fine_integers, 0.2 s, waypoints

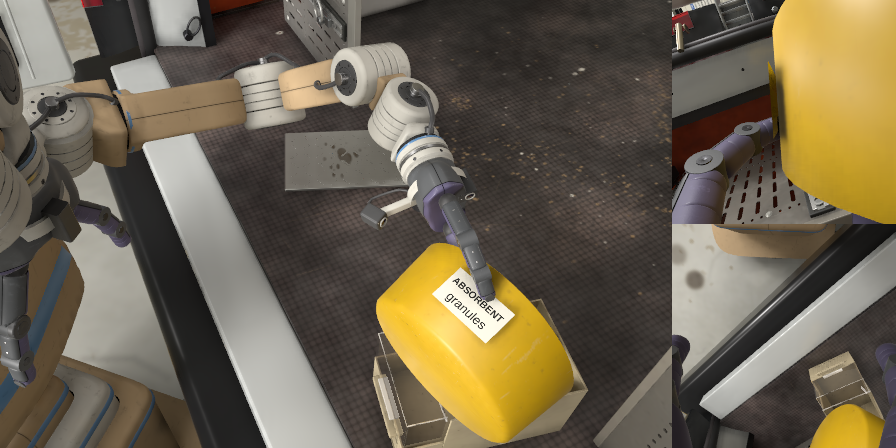R 280 49 424, 0 0 -100, 0 100 0, 126, tips 0 -74 146, 0 74 147. L 620 210 373, 58 -80 -13, 15 26 -96, 0, tips 0 8 145, 0 -5 145. Camera 597 -159 888, -21 60 -77, 94 33 -1
27979,4947,42405,8,-31385,18,12610,0,-7437,14613,0,7361,14675,61992,21002,37349,-3545,19732,-15894,0,0,775,14454,0,-478,14537

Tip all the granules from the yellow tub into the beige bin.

27972,4943,42395,7,-31396,4,12610,0,-7436,14613,0,7360,14675,62282,21507,37398,-4171,19476,-16700,55,0,-1994,12684,0,3301,11642
